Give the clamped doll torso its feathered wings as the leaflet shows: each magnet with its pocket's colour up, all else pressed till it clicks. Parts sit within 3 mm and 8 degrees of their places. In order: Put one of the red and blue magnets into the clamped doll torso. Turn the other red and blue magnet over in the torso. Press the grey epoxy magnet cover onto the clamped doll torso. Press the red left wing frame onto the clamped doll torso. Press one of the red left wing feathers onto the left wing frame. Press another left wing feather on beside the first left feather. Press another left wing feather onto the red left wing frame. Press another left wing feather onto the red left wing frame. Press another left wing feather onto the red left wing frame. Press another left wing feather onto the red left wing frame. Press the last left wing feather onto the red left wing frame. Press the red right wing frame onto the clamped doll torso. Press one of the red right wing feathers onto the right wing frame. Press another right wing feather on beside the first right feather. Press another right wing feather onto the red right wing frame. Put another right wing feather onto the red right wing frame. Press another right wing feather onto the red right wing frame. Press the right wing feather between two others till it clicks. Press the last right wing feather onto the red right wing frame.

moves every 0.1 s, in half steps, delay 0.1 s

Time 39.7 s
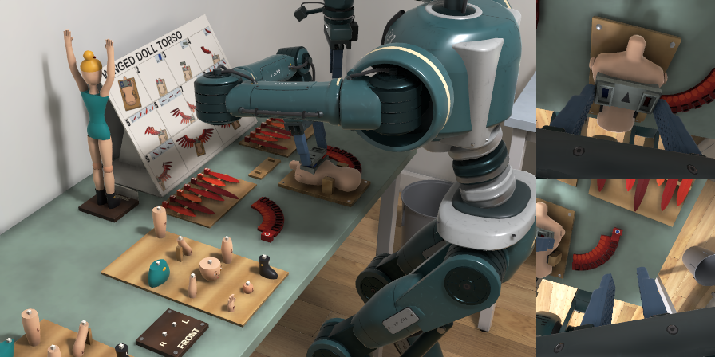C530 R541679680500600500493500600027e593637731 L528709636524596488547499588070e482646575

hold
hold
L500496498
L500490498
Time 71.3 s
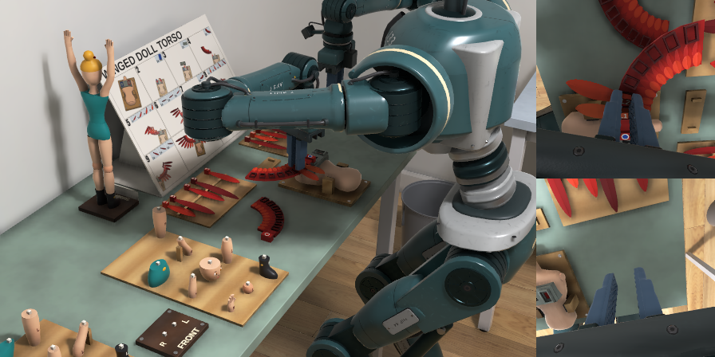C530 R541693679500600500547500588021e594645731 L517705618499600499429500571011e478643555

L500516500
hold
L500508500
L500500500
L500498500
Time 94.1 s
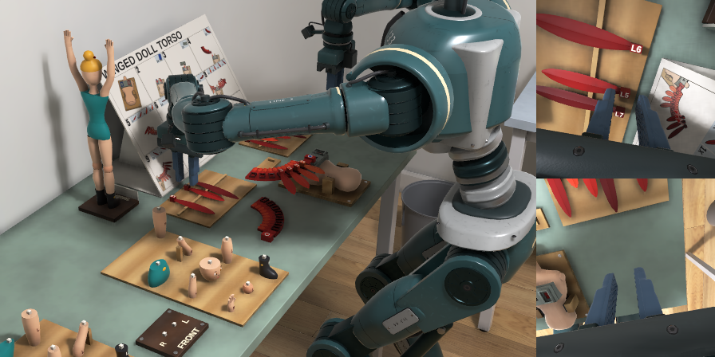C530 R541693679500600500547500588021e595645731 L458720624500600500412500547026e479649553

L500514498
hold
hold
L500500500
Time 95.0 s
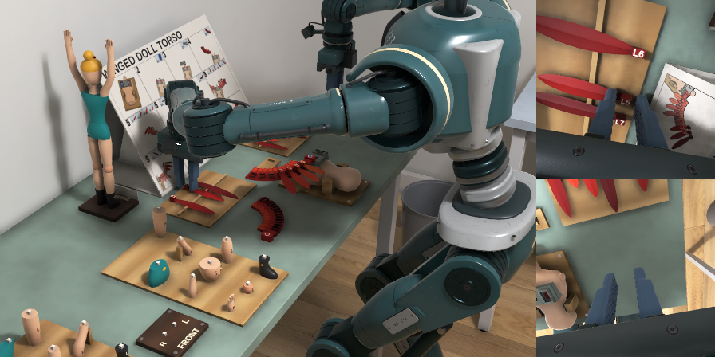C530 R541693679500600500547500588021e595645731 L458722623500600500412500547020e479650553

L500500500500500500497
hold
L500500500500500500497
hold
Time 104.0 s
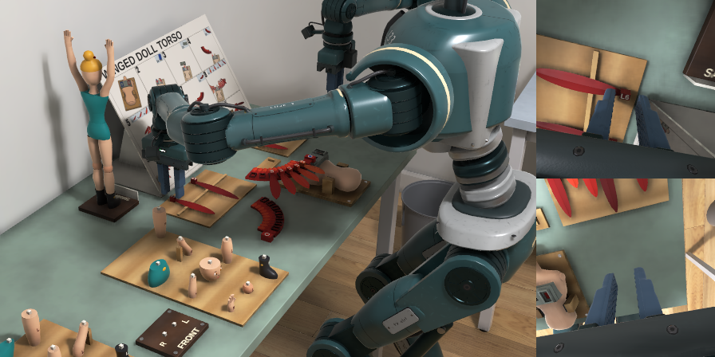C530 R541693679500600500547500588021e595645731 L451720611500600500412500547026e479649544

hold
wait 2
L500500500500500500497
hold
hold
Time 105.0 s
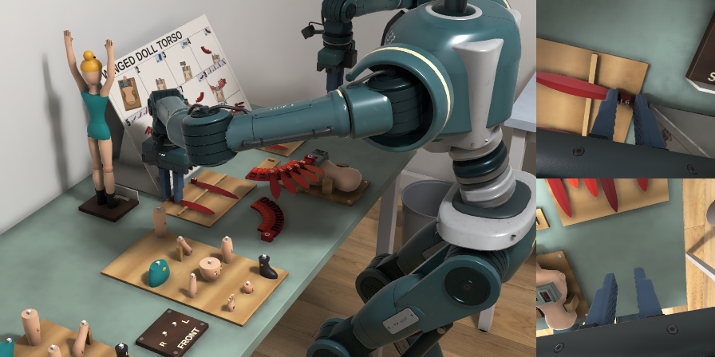C530 R541693679500600500547500588021e595645731 L451722611500600500412500547020e480649544

hold
L500500500500500500497
hold
L500500500500500500497
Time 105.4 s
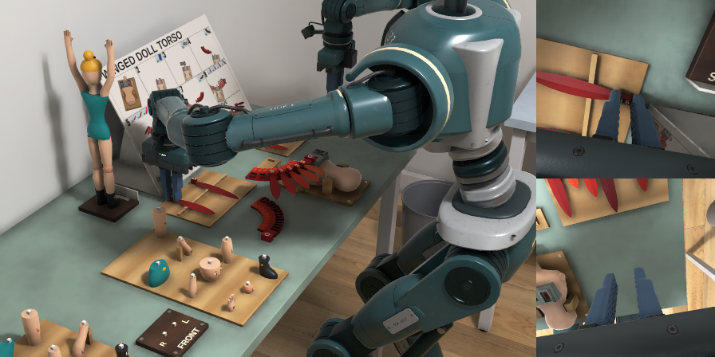C530 R541693679500600500547500588021e595645731 L451722611500600500412500547014e480649544

hold
L500500500500500500497
hold
L502492500
L502476500
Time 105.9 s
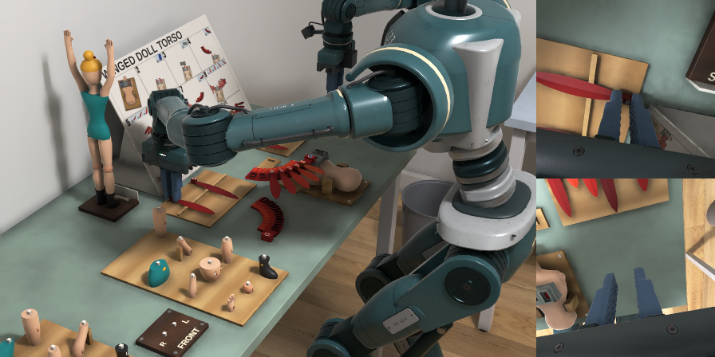C530 R541693679500600500547500588021e595645731 L451722611500600500412500547011e480649544

L504462499500504500500
L512458498500508500500
L520454499500512500500
L524446501500518500500
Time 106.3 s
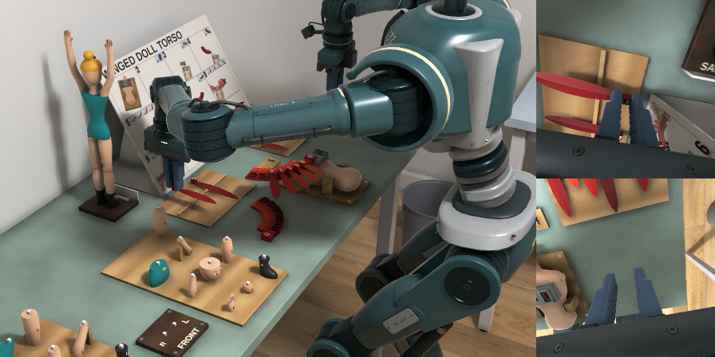C530 R541693679500600500547500588021e595645731 L454714611500600500414500550011e479646542

L532444500500522500500
L538448501500526500500
L542462500500528500500e501474490
L546478500500532500500e501480492
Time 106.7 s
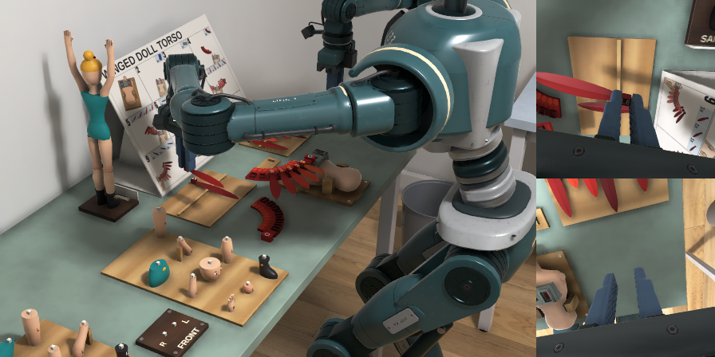C530 R541693679500600500547500588021e595645731 L460703611499600500422499563011e480641539

L550492499500534498500e501492494
L553498501500536498500e501502496
L553500501500536500500
L553500501500536500500
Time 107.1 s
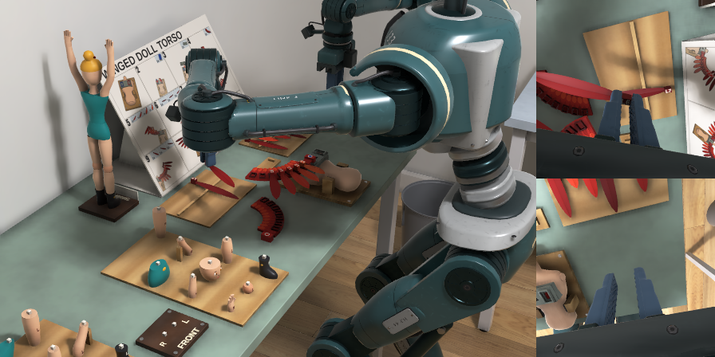C530 R541693679500600500547500588021e595645731 L472700612500600500444500583011e480639537

L554500499500536500500
L554500499500538500500
L553502501500536498500
L553502501500536498500
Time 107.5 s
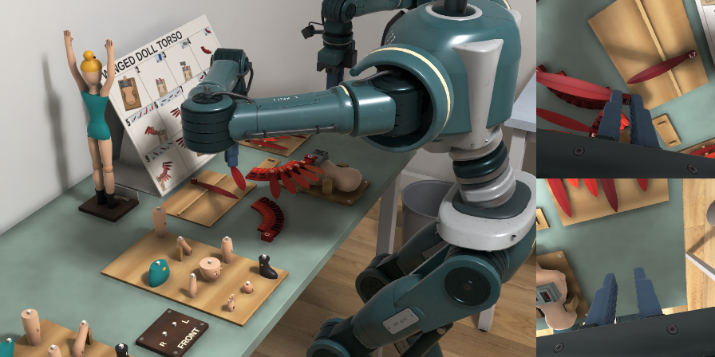C530 R541693679500600500547500588021e595645731 L484700611499600501470499595011e480639536

L548500500500534500500
L544500500500530500500
L538500501500526498500
L530502500500520498500
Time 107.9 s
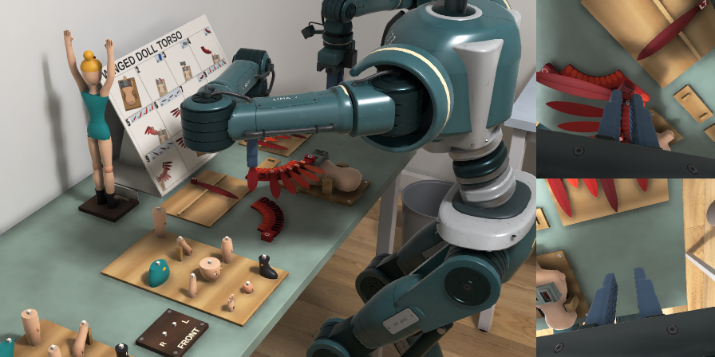C530 R541693679500600500547500588021e595645731 L495700612500600501495499600011e480640538

L522506501500514500500
L514512500500508500500
L506512499500504500500
L502506500500502500500
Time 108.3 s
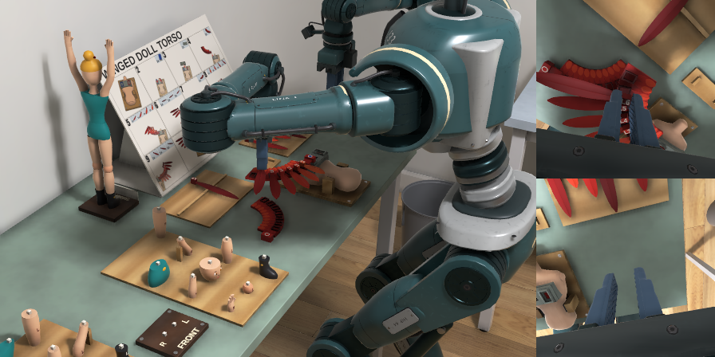C530 R541693679500600500547500588021e595645731 L499702612500600500504500600011e479641539

hold
hold
L500504500498500500494
L500508498498502502494
L500508498500502502494
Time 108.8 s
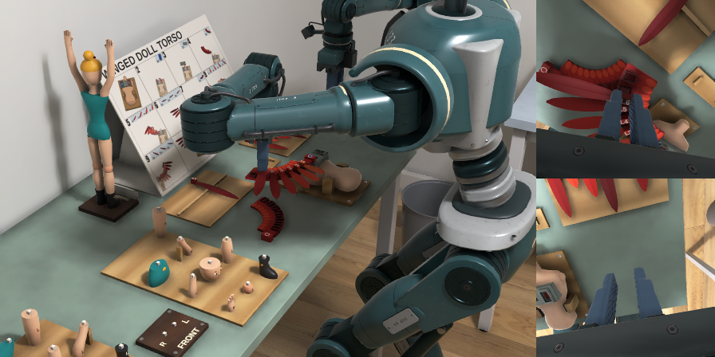C530 R541693679500600500547500588021e595645731 L499703612500600500505500600011e479641540

L500506500500500500500
L500506500
L500508500
L500512500
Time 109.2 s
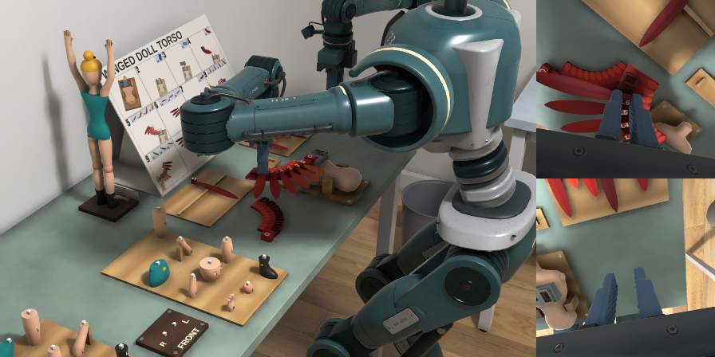C530 R541693679500600500547500588021e595645731 L499704611499600499506501600011e479642540

L500514500
L500516500
L500518502
hold
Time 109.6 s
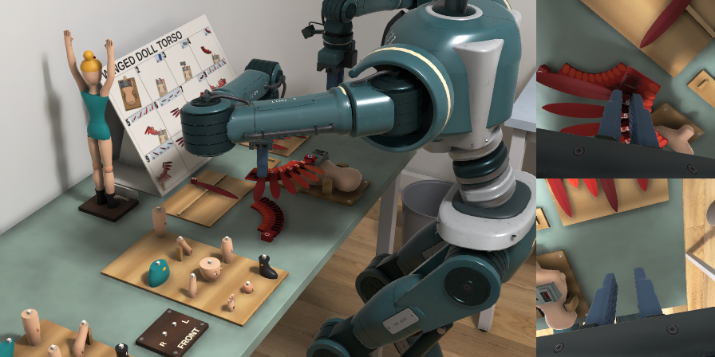C530 R541693679500600500547500588021e595645731 L499706611499600500506501600011e479643540

hold
L502506502
L502496500e500494502
L502494502e500492502
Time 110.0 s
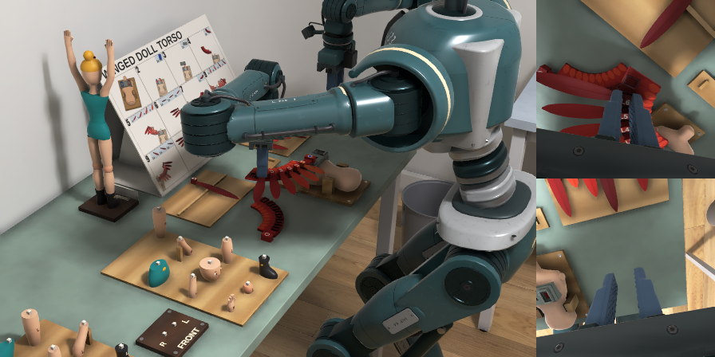C530 R541694679500600500547500588021e595645731 L499706611499600499506501600011e479643540

L500492502e500494502
Le500496500
hold
hold
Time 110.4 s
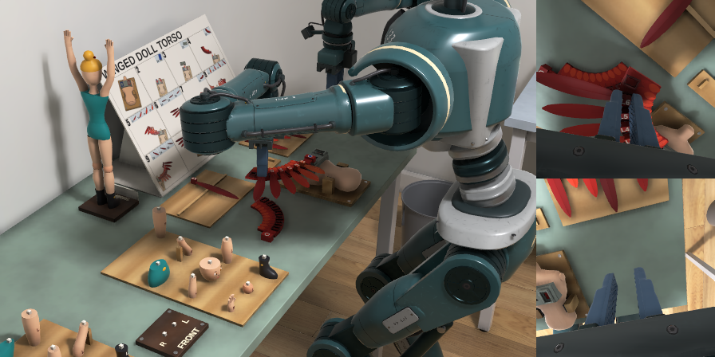C530 R541694679500600500547500588021e595645731 L499706611499600499506501600011e479642540

hold
L502494502502500500515
hold
hold
hold
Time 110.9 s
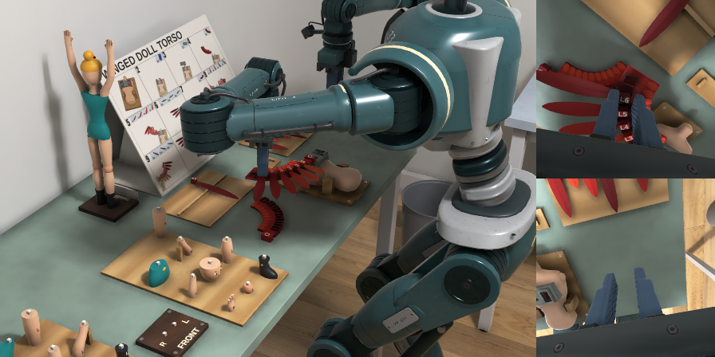C530 R541693679500600500547500588021e595644731 L499705612499600500506500600017e479641540

L498500498
L498486498
L498474500500498500500
L494478503500494500500
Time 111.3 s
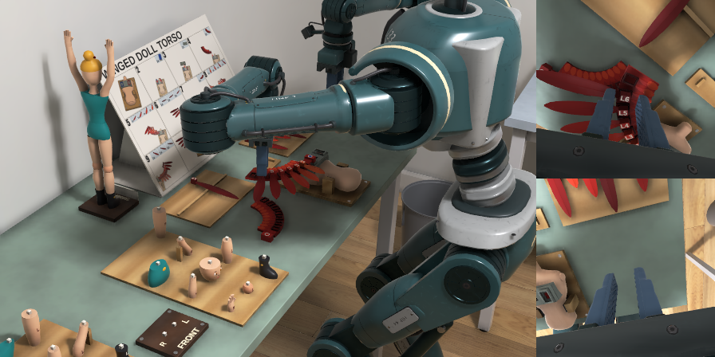C530 R541693679500600500547500588021e595645731 L499704611499600500506500600026e479641539

L487488506500488500500
L479496511500482500500
L474500514500478500500
L468502516502472500500
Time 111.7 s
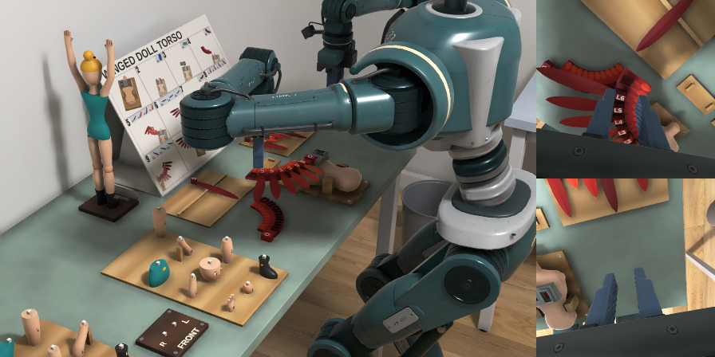C530 R541693679500600500547500588021e595645731 L496700613499600500497500600026e479639540

L462502519502468500500
L458504520502466502500
L459504522502464502500
L459502522502464500500
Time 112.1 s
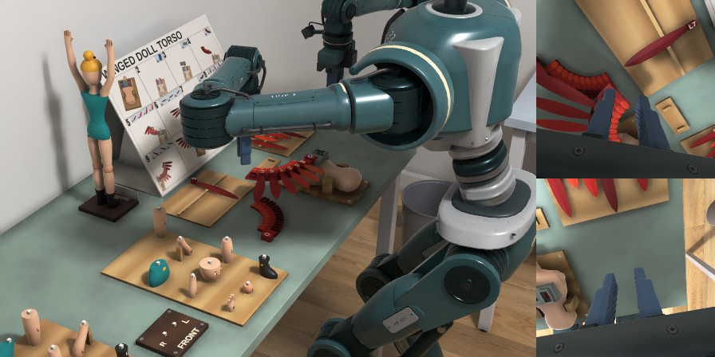C530 R541693679500600500547500588021e595645731 L488701617499600501473499596026e479640542

L459502522502464500500
L458504520502464502500
L458504520502464502500
L457504522502464502500
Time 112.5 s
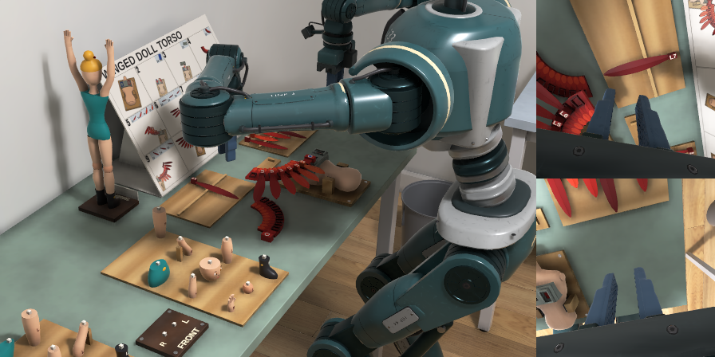C530 R541693679500600500547500588021e595645731 L479701621499600502447497585026e479641545

L456506520502464502500e498498518
L458518520502464502500e498502518
L460530519503466504500
L464538517500470502500
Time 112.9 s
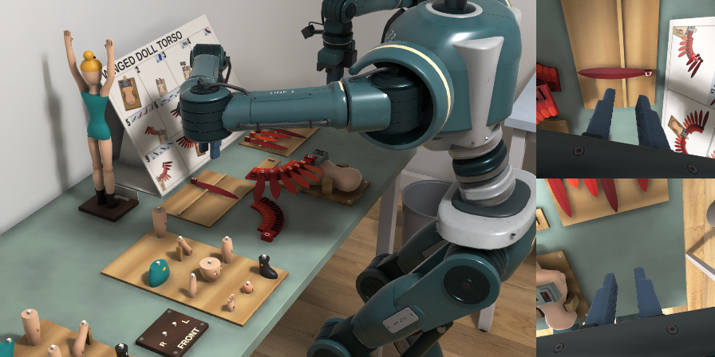C530 R541694679500600500547500588021e595645731 L469703626497600503426496567026e478641550

L470542514500474502500
L477540511502480502500
L483536508502486502500
L489532506500492502500
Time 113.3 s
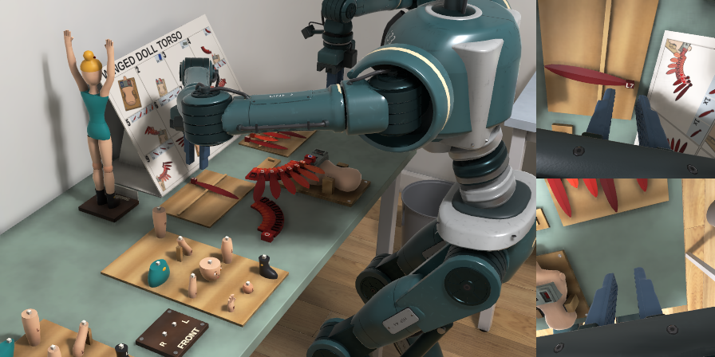C530 R541693679500600500547500588021e595645731 L462712629495600503414494550026e478646554

L494528503500496500500
L498516502
L500506500
hold
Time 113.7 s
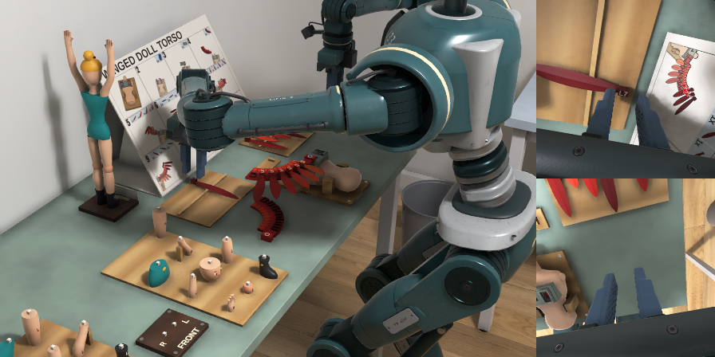C530 R541693679500600500547500588021e595645731 L461718630495600503412494546026e479649556

hold
L501506496
L503512494
L501514494498500502500
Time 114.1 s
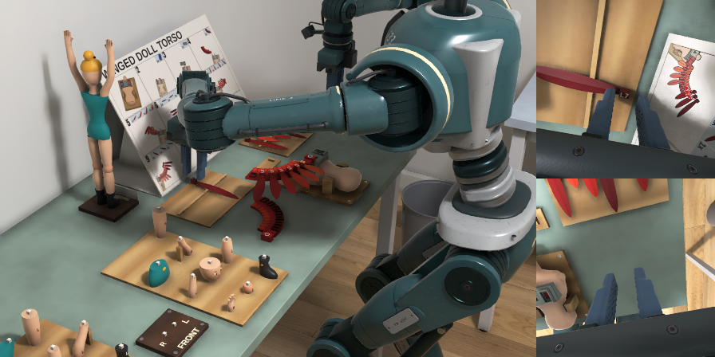C530 R541693679500600500547500588021e595645731 L461719629495600503412494547026e479649556

L500512498
L500506500500500500500
hold
hold
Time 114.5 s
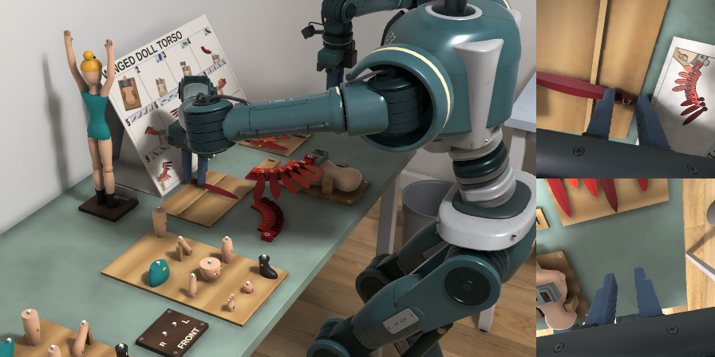C530 R541693679500600500547500588021e595645731 L461721629494600502412494547026e479650556

hold
L500500500500500500497
hold
L500500500500500500497
hold
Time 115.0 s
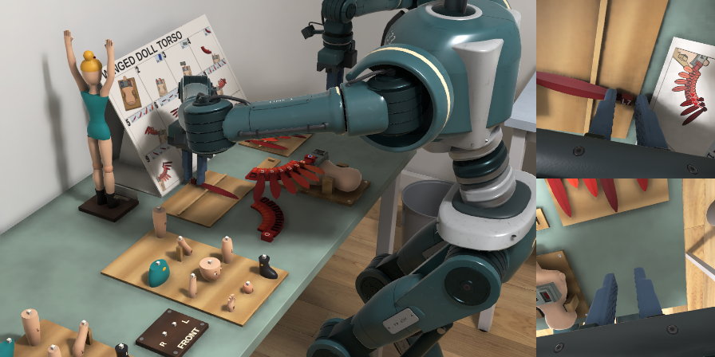C530 R541693679500600500547500588021e595645731 L461721629494600502412494547019e479650556

L500500500500500500497
hold
L500500500500500500497
hold
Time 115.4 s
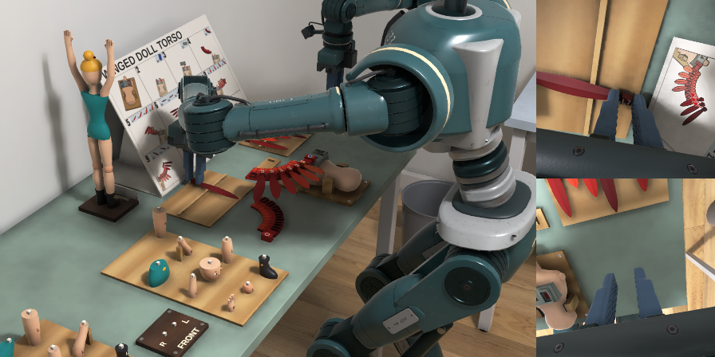C530 R541693679500600500547500588021e595645731 L461721629494600502412494547013e479650556

L500500500500500500497
hold
L500500500500500500497
hold
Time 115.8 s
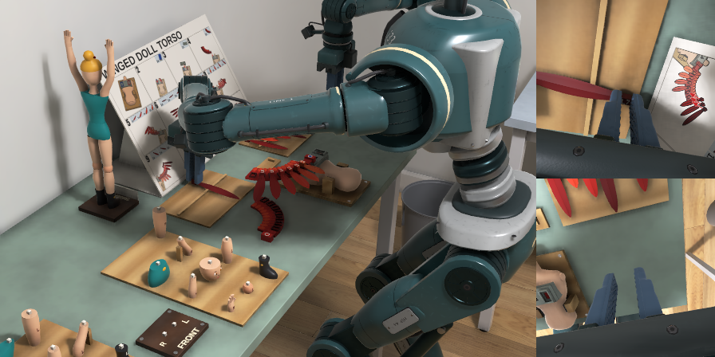C530 R541693679500600500547500588021e595645731 L461721629494600502412494547011e479650556

L500490500
L500476500
L498458500
L500444500
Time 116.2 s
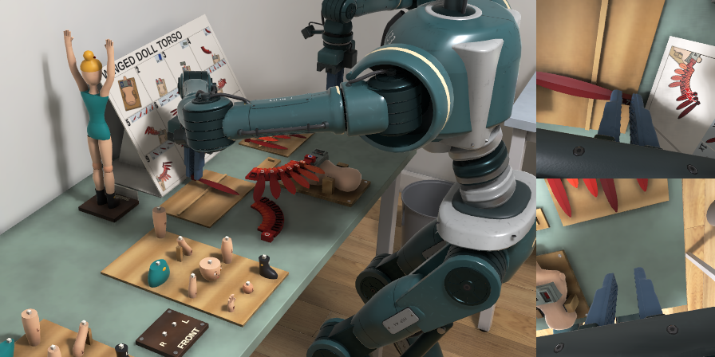C530 R541693679500600500547500588021e595645731 L461719629494600503412494547011e479649555

L502436500
L502438500
L504448497500504500500
L507464495500510500500
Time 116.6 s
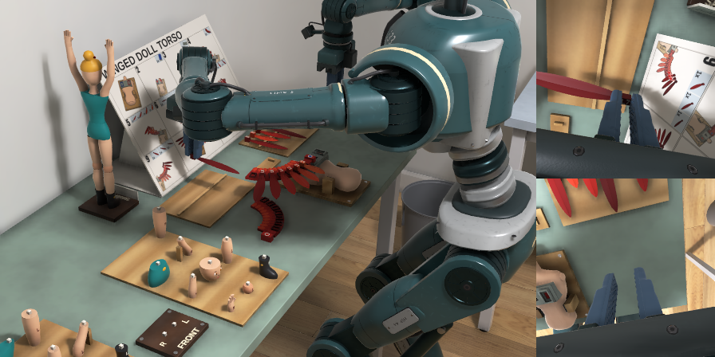C530 R541693679500600500547500588021e595645731 L462704629494600503412493547011e478643554

L511480494500516498500
L517492494498520498500
L521498489498524500500
L526502486500530498500
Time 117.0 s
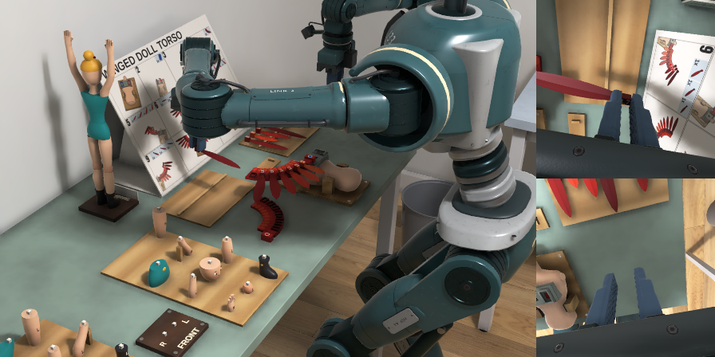C530 R541693679500600500547500588021e595645731 L465700627495600503419494558011e478640552

L530502486500534498500
L530500486498536498500
L532500484498536498500
L532500484498536498500
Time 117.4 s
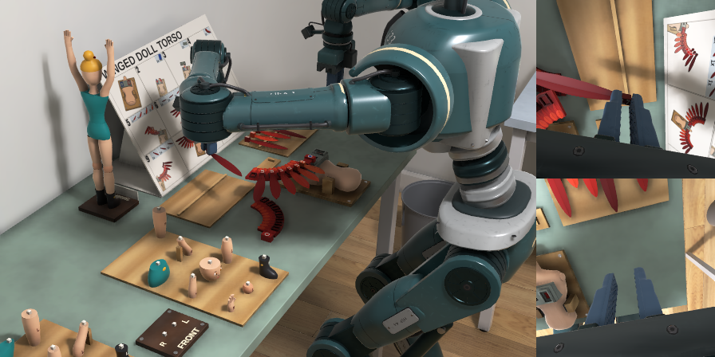C530 R541693679500600500547500588021e595645731 L471700624497600503437496578011e478641548

L532500484498538498500
L530500484500536498500e502490482
L532500484500536498500e502492484
L532500484498536500500
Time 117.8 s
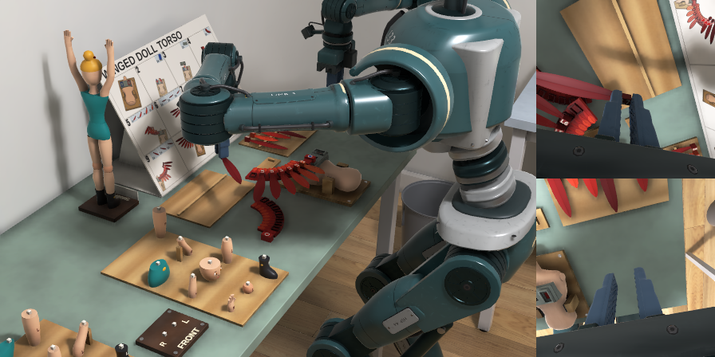C530 R541693679500600500547500588021e595645731 L477700621498600503458497591011e479640544

L530502484498536500500
L530500484498536498500
L532500484498538498500
L532500484498536500500
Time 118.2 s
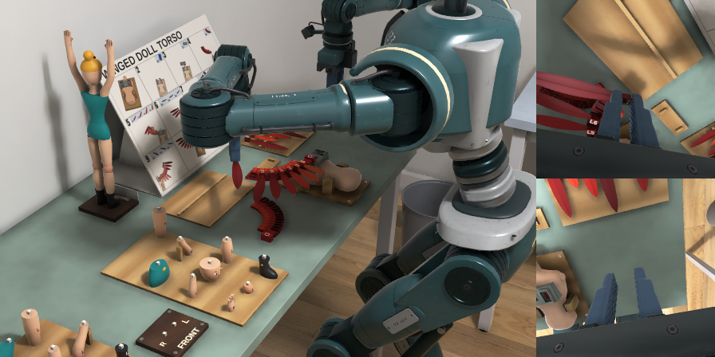C530 R541693679500600500547500588021e595645731 L485700617500600502489498599011e479640542

L530500484498534500500
L526500486498532500500
L523500489498526498500
L519502491498522498500
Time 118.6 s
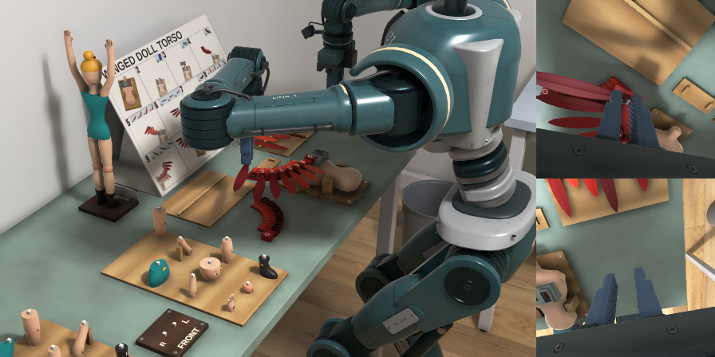C530 R541693679500600500547500588021e595645731 L492700614499600500515500599011e479639540

L513506492500516500500
L507512495500510500500
L504512497
hold
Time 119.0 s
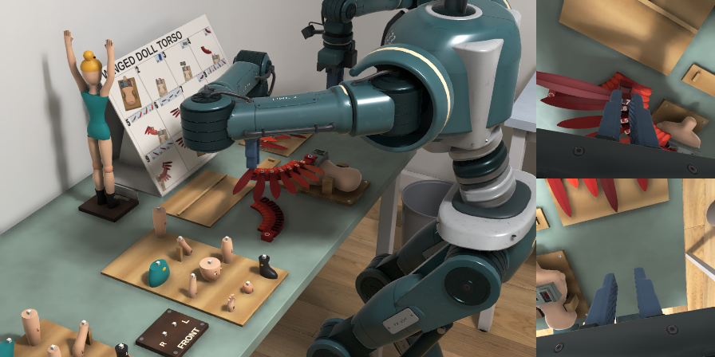C530 R541693679500600500547500588021e595645731 L494702612500600500526500597011e479640539

hold
hold
L498506500500500502494
L498510500501500504494
L500508500500500502495
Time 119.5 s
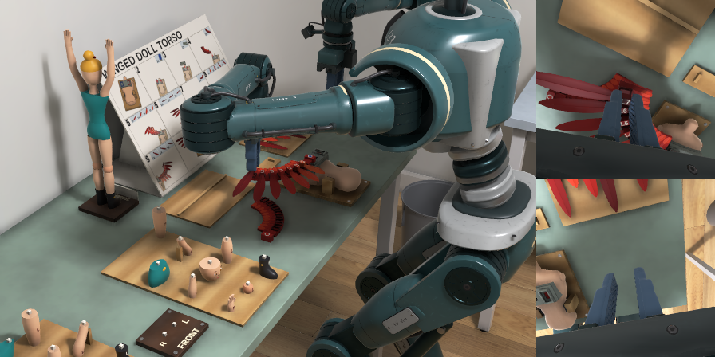C530 R541693679500600500547500588021e595645731 L494703612499600500526500597011e479641539

L500506500
L500506500
L500508500
L500512500
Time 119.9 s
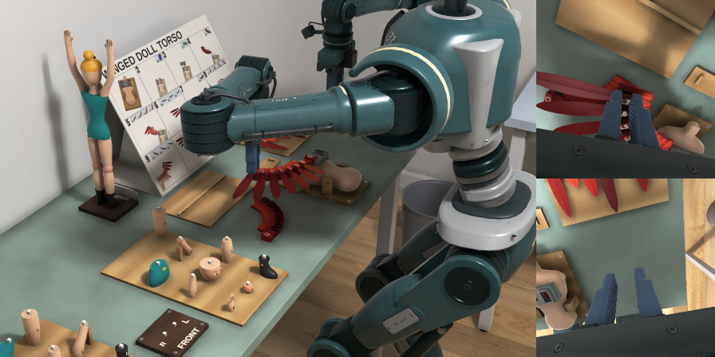C530 R541693679500600500547500588021e595645731 L494705612498600500526500597011e479641539

L500514500
L500520500
L502524500
hold
